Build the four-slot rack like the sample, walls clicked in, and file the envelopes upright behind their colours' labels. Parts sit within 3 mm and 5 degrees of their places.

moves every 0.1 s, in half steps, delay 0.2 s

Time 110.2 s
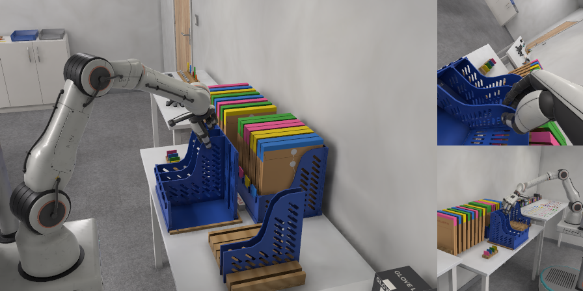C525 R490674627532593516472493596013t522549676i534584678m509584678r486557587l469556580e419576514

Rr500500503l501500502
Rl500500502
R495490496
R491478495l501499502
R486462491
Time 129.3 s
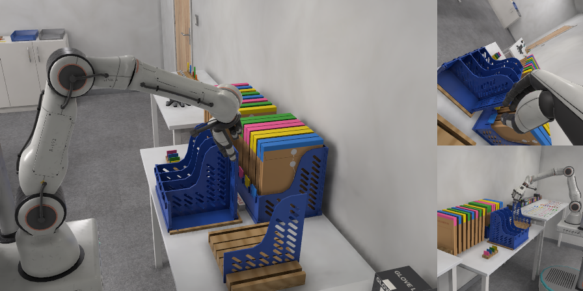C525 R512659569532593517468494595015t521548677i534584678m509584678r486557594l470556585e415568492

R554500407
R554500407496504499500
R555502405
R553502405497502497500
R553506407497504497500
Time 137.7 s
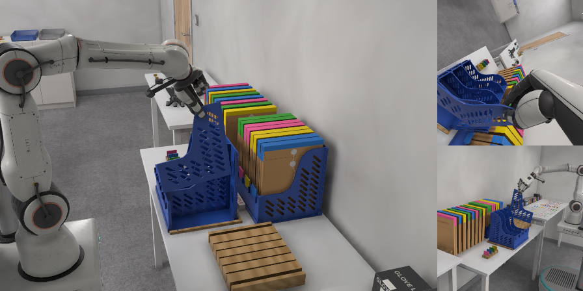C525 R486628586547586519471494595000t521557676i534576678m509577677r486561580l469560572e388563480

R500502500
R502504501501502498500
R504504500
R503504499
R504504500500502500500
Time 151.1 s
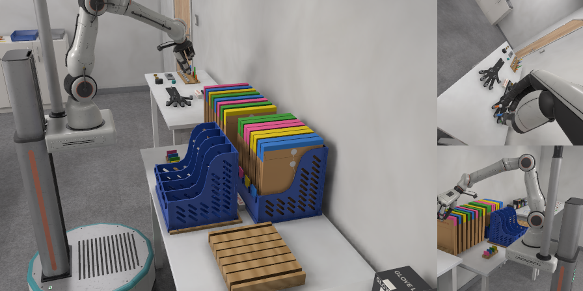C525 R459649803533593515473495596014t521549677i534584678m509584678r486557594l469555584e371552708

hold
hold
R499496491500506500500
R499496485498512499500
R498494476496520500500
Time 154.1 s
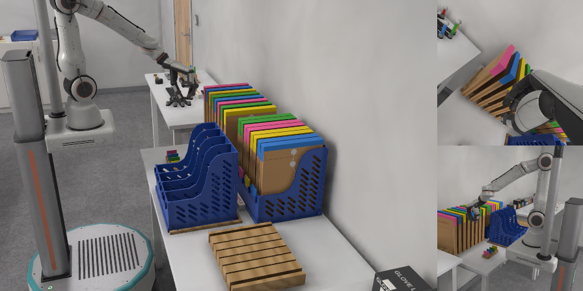C525 R461665740513597479598491519014t521549677i534584678m509584678r486557594l469555584e348549693

R496540454503538497500
R496542454503536497500
R494542455503536497500
R494542455503536497500
R494544455505536498500
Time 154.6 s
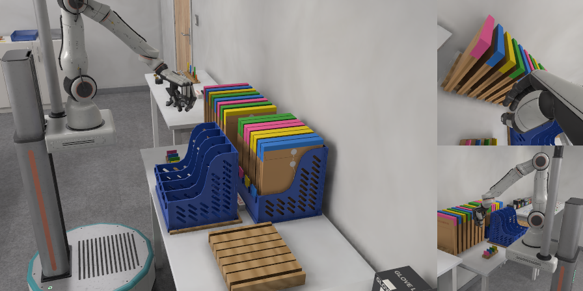C525 R459676728508598480598488484014t521549677i534584678m509584678r486557594l469555584e354549697

R494546455505536498500
R493544457505536498500
R493546457505536498500
R491546456505536498500
R491548456507536498500
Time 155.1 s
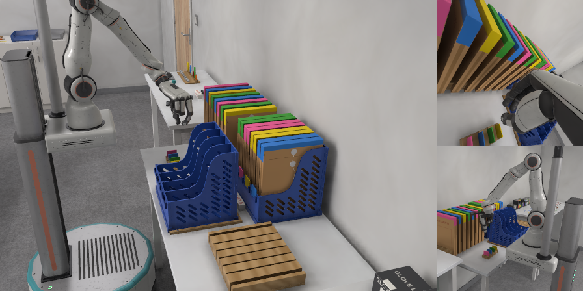C525 R458688717504599484586488451014t521549677i534584678m509584678r486557594l469555584e364550702

R490546458507536498500
R490548458507536498500
R490550458507536498500
R490550460507534498500
R490550460507534498500
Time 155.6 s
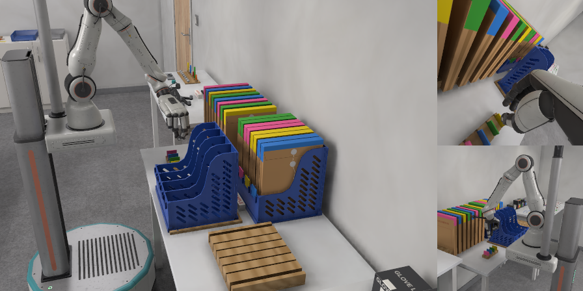C525 R455702705501600491564492423014t521549677i534584678m509584678r486557594l469555584e377554707

R490552460507534498500
R491550467507532498500
R492548471507530498500
R493534480505522498500
R494522487503514499500
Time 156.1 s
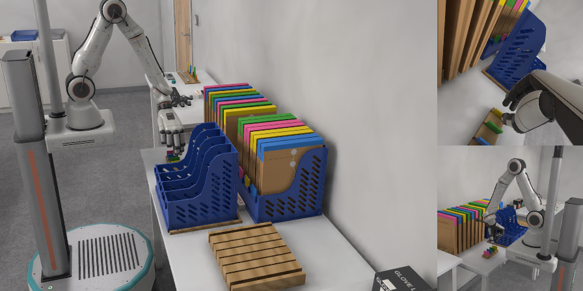C525 R453717696501600498536498407014t521549677i534584678m509584678r486557594l469555584e391560710

R498510495500508500500
R499502497
hold
hold
hold
hold
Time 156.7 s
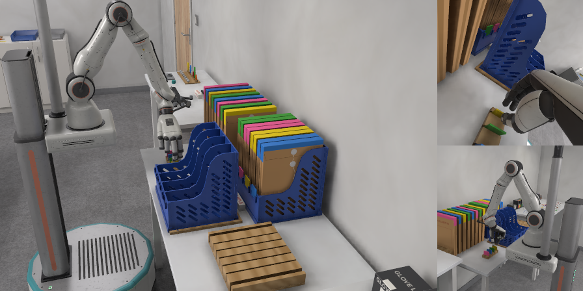C525 R452721693501600500526500404014t521549677i534584678m509584678r486557594l469555584e397563710

R499500502
hold
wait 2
R499506497500498500500
R499516497
R497524497
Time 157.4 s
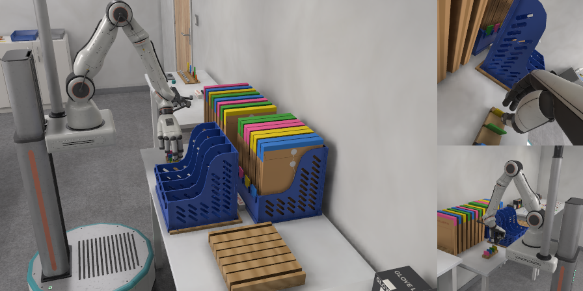C525 R452722694501600500527500404014t521549677i534584678m509584678r486557594l469555584e397563710

R499528497
R498526499
R498522499
R498512499
hold
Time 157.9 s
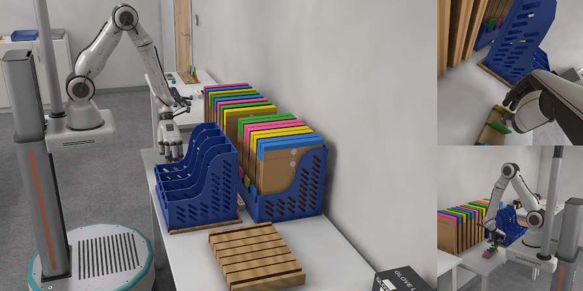C525 R452729693501600500527500404014t521549677i534584678m509584678r486557594l469555584e402567712

hold
Rt500504500i500497500m500497500
Rt500507500i500494500m500495500
Ri500494500m500495500
Rt500506500i500494500m500495500
Rt500506500i500494500m500495500
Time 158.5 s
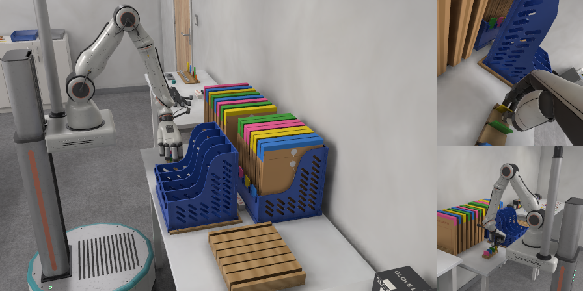C525 R452730693501600500527500404006t521553677i534580678m509581678r486557594l469555584e404568712

Rt500501499i500499499m500495500
Rt500506498i499497499m500499499
Rt501512495i498495497m500497497r500501497l501501497
Rt502518494i498492497m499495496r500500496l501501496
Ri498492497r500500496
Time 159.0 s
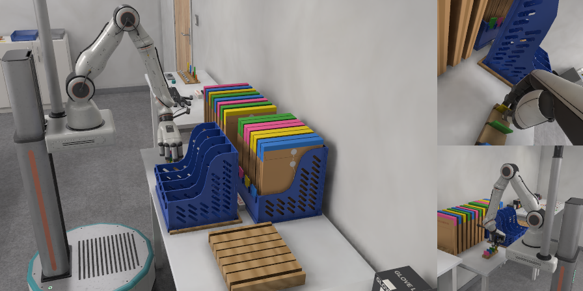C525 R452730693501600500527500404001t521555677i534577679m509577678r486557594l469555584e403568712

R499490497r500500496l501501496
R500480496500502500500m500494497r500500496
R498466489500508500500r500501496l500501497
R494454481502512501500r499501496l500501497
R494442470502518501500
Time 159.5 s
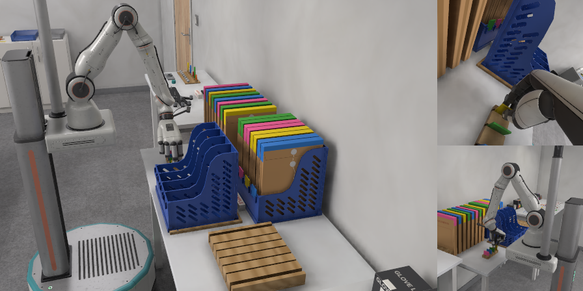C525 R452727693501600500526500403000t521557677i534577678m509577677r486557587l470557578e402567712

R494436459500526500500r499501496l500501497
R496438449499532502500
R495444440501534503500r500501497l500501497
R493450435501536503500r500502498
R492454431499536502500
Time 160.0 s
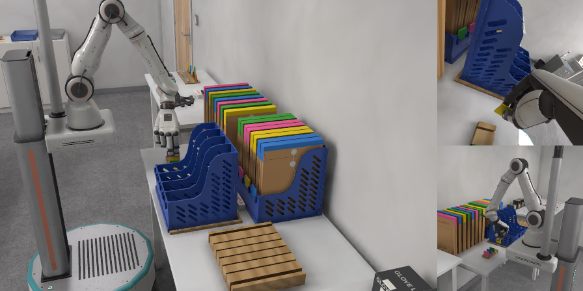C525 R451711682501600501503501400000t521557677i534577678m509578677r486558581l469559574e391559704

R493456429499534502500
R493458429499534502500
R494460427499534504500
R493462422499534504500
R493470422501534503500
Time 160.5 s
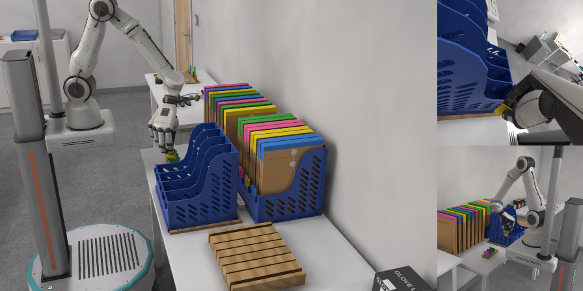C525 R449698663500600502470502405000t521557677i534577678m509578677r486560580l469560572e385556695

R494478421499536502500
R495488419499536504500
R492496420499534504500
R491496417499532502500
R490492419499532502500
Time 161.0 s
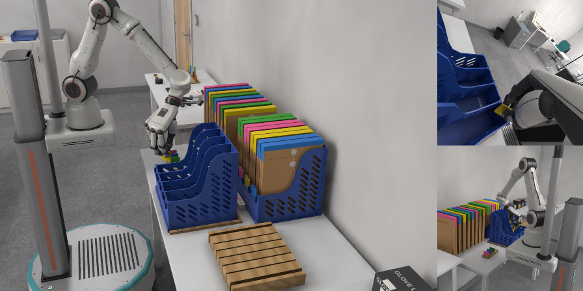C525 R447692641498600504440502420000t521557677i534577678m509578677r486560580l469560572e388557687

R489488417500534504500
R489490417500536504500
R491496422499536502500
R492502426499534502500
R494514438499530502500
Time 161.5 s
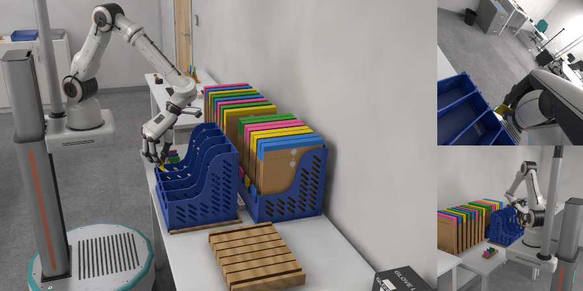C525 R444690619497600507417501444000t521557677i534577678m509578677r486560580l469560572e394563675

R498526450499526502500
R500532466499520502500
R500530478500514500500
R500524489
R500518496498502499500
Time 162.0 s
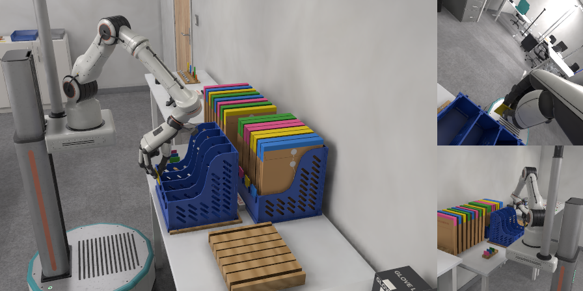C525 R443696605497600509406500466000t521557677i534577678m509578677r486560580l469560572e402572662

R500508500498502499500
hold
hold
hold
hold
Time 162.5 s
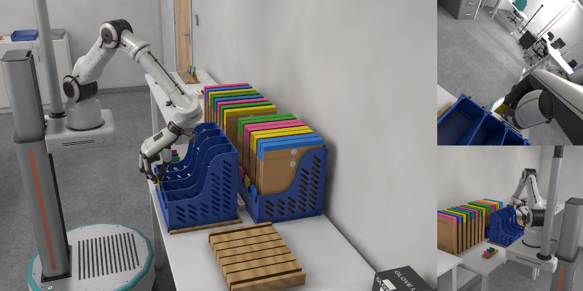C525 R443700603497600508405500469000t521557677i534577678m509578677r486560580l469560572e404576659

hold
R499498504
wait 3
R506500502499500502500
R512502502497498501500
R514504503
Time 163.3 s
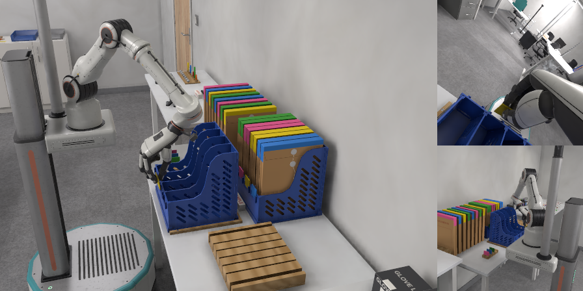C525 R443700603497600508405500469000t521557677i534577678m509578677r486560580l469560572e404575660

R507504503
R503506503
R499506502500502500500
R500504500499506502500
R502500501499512502500
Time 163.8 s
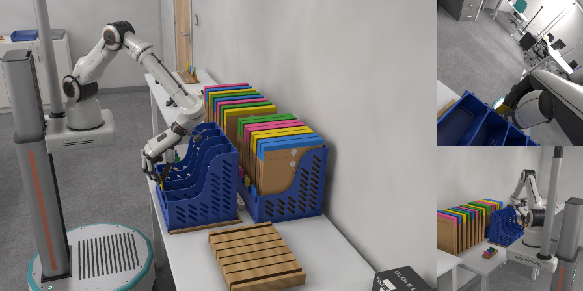C525 R446701604496600507405499468000t521557677i534577678m509578677r486560580l469560572e406577660

R503500499499514502500
R503500499499512502500
R501500503496506500500
R498500506492500499500
R496502509492498499500
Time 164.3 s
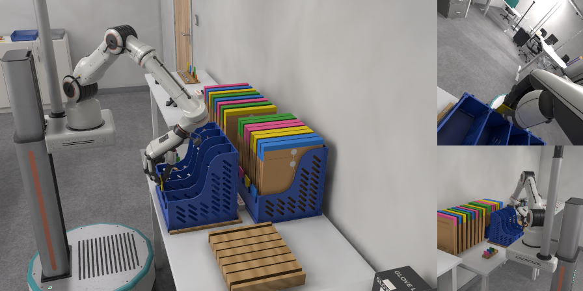C525 R447702603495600507403497477000t521557677i534577678m509578677r486560580l469560572e409581658

R499502508492498499500
R499502508490496503500
R497502507490494503500
R497502507493496502500
hold
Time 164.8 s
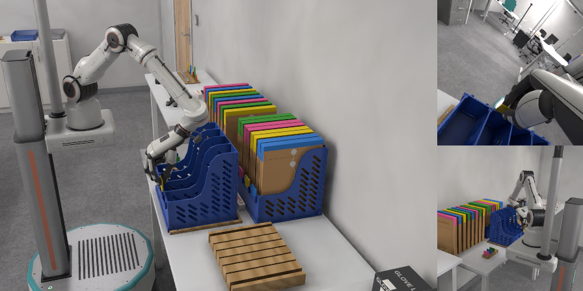C525 R447703604495600499403494476000t521557677i534577678m509578677r486560580l469560572e409580660

hold
hold
hold
hold
R495500502
hold
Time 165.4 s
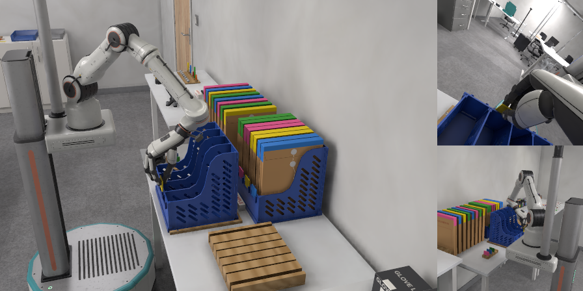C525 R447703605494600495404493475000t521557677i534577678m509578677r486560580l469560572e409579662

hold
hold
R497506501503498497500
R496512499504498495500
R496514499501498496500
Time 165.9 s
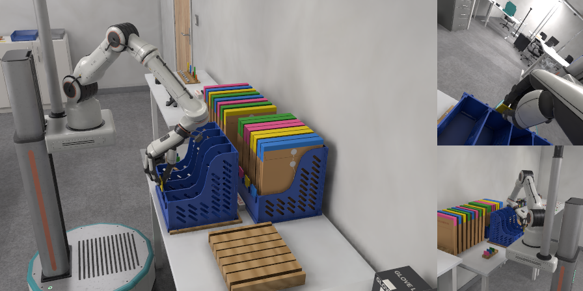C525 R447704605494600496404493475000t521557677i534577678m509578677r486560580l469560572e409579662

R499512502
R499510502
R499506502
hold
R497502501
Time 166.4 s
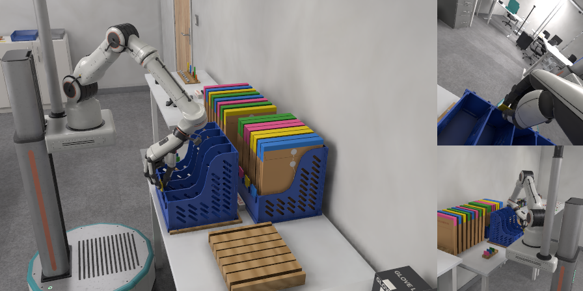C525 R447707605496600497404496473000t521557677i534577678m509578677r486560580l469560572e409580661

hold
hold
R497498501
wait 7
Rt501510497i499494498m499495498r500501500
Rt500503499i500498499m500499499
Rt500499500i500501500m500501500r500499500
Rt500499500i500502500m500502500r500499500l499500500
Rt500498500i499502500m500502500
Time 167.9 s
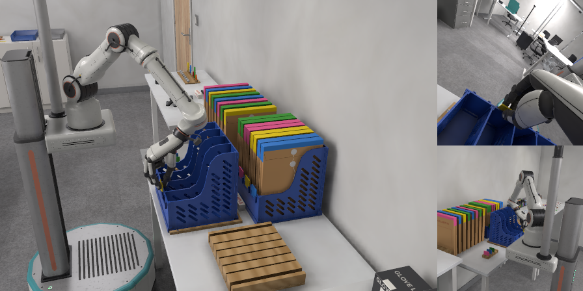C525 R447707605497600497404496473000t521556677i534577678m509578677r486560580l469560572e409580661

Rt500498500i500502500m500502500
Rt500493500i500506500m500506500r500499502l501500502
Rt500492500m500504500r500499505l502496504
Ri500503500r500499505l501498504
Rt500499500r500499509l501498507
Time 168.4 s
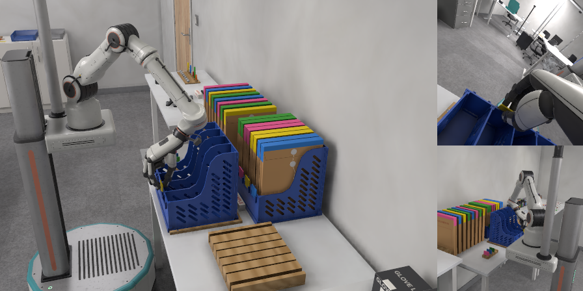C525 R447707605496600497404496473011t521551677i534583678m509584677r486559581l468559573e409580661

Rl501499506
Rr500499506l501500503
Rl500500502
Rr500500503l500500503
hold
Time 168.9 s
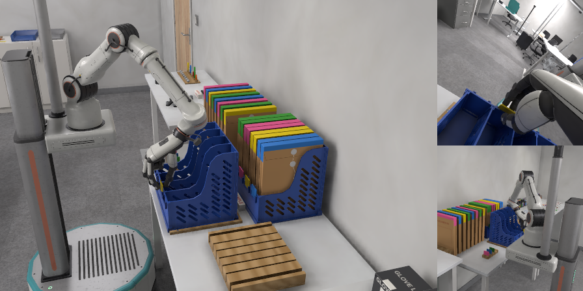C525 R447707605496600497404496473015t521548677i534584678m509584677r486557592l470556581e409580661

hold
R499496502
R499484502
R499472502
R499466508500496500500
R499466519499490502500
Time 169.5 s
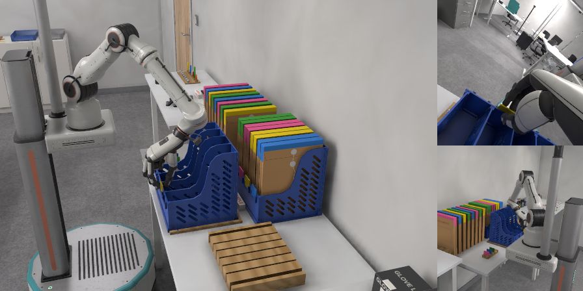C525 R447706605496600497404496473015t521548677i534584678m509584677r486557594l469556584e409579661

R500472534499482502500
R500480551500474500500
R500488568500468500500
R500492579500464500500
R500496584500464500500
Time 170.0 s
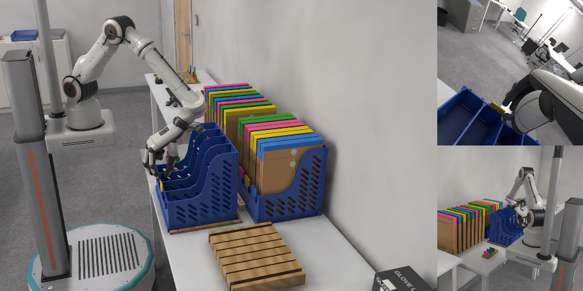C525 R447699612497600496408496460015t521548677i534584678m509584677r486557594l469556584e405572668

R502500584502466501500
R501502586501464503500
R501504588502464501500
R500506585503466499500
R499506587503464499500
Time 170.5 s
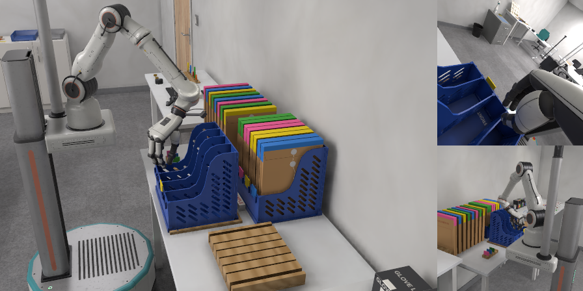C525 R448698634497600495428495431015t521548677i534584678m509584677r486557594l469556584e399564682

R500508585502464501500
R498512585502464501500
R498516583503464499500
R499520581503466499500
R499524581504466500500
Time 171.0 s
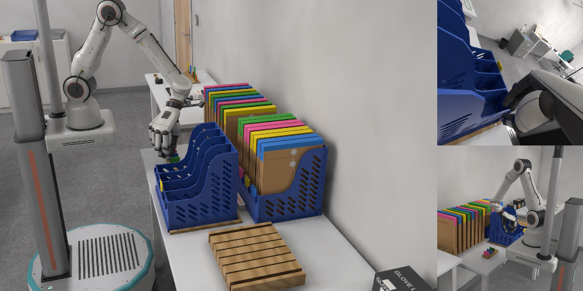C525 R449701658499600495455495411014t521548677i534584678m509584677r486557594l469556584e393559694

R500528579504464500500
R499528575504464500500
R499532575504464500500
R498534574504464500500
R499536570504464500500
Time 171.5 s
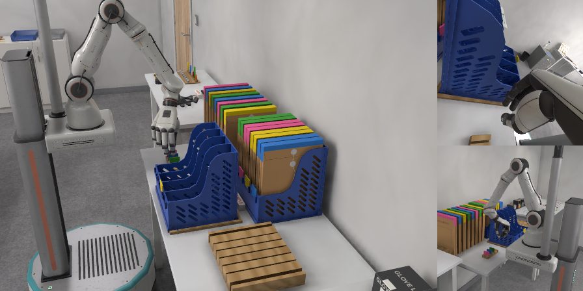C525 R449708681501600496488496401014t521548677i534584678m509584677r486557594l469556584e391559704

R500538562504466500500
R500534549504470500500
R500528534504478500500
R500520522503484499500
R499510508502492501500
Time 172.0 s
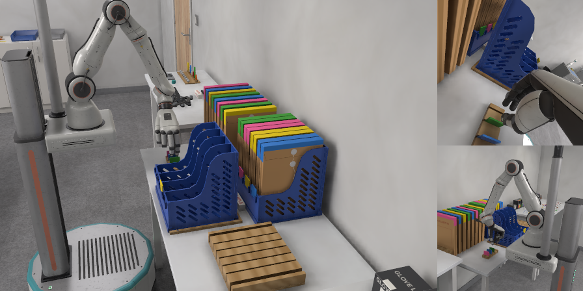C525 R449718699502600498521498402014t521548677i534584678m509584677r486557594l469556584e394562713

hold
hold
R501498498
hold
hold
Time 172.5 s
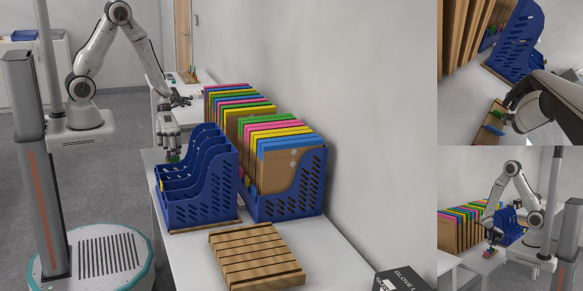C525 R449721702501600499528499404014t521548677i534584678m509584677r486557594l469556584e395563715

R501498498
R501498496
R501498496
hold
hold
R497508501
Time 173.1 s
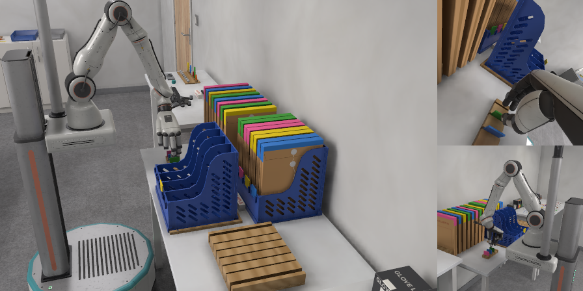C525 R450721702501600499528499404014t521548677i534584678m509584677r486557594l469556584e395563714

R495518502
R497526503
R497530501
R498528499
R498524499
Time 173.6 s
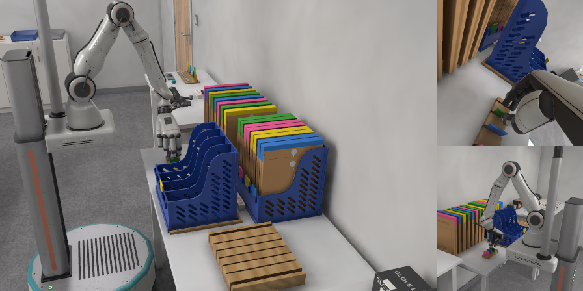C525 R449724703501600499528499404014t521548677i534584678m509584677r486557594l469556584e397565716

R500514500
hold
hold
Rt500503500i500496500m500498501
Rt500506500i500494500m500496501
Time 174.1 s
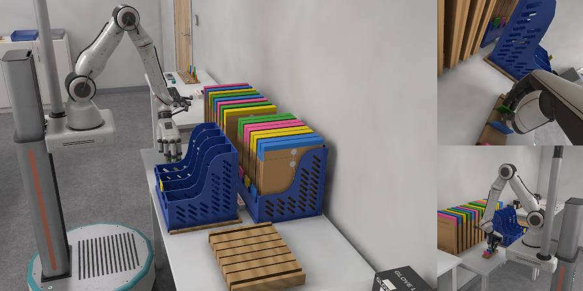C525 R449730703501600499528499404014t521548677i534584678m509584677r486557594l469556584e402569718

Ri500494500m500495500
Rt500505500i500493500m500494500
Rt500505500i500494500m500494500
Rt500500499i499498499m500494500
Rt500505498i499496498m500499498r500500499
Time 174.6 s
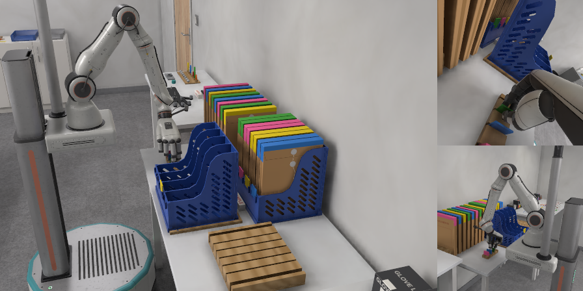C525 R449730703501600499528499404002t521554677i535577679m509578678r486557594l469556584e402569718

Rt501511496i498495497m500498497r500500496l501500497
Rt502517495i498493498m499496497l501501496
Rt502516495i498492498r500500496
Ri498491497r500500496l501501497
Rm500494497r500500496l501501497
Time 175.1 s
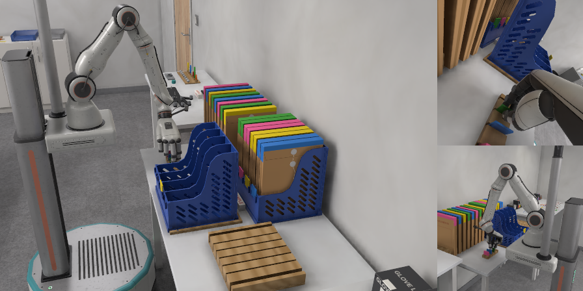C525 R449730703501600499528499404000t521556676i534576679m509577677r486557590l470557581e402569718

Rr499500496l500501497
Rr499501496l500501497
hold
R499498497r500501496l500501497
R499490497500502500500
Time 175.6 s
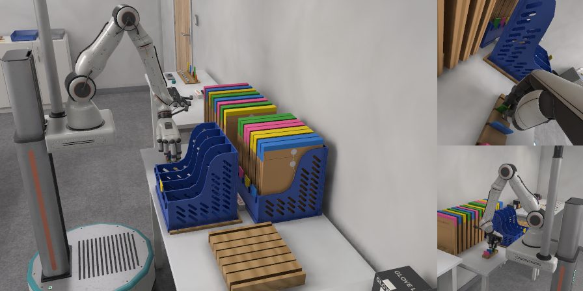C525 R449730703501600499527499404000t521556676i534575679m509576677r486558584l470558576e402569718

R498482495502504501500r500501497l500501497
R497468492502508501500
R495460485500512500500r500502499
R494452476500518500500
R491450469500524500500r499502499
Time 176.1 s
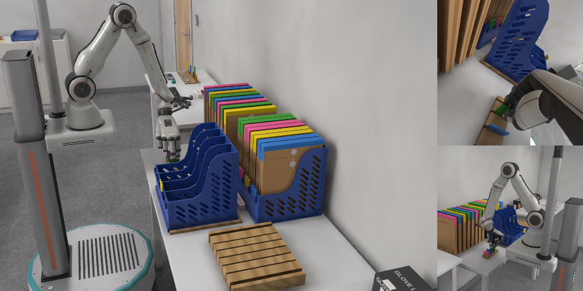C525 R449724702501600500523500403000t521556676i534575678m509577677r486559580l469560572e399566716

R487456461501530503500
R487464455501534503500
R488470448499536502500
R486474448499536502500
R484474447501534503500
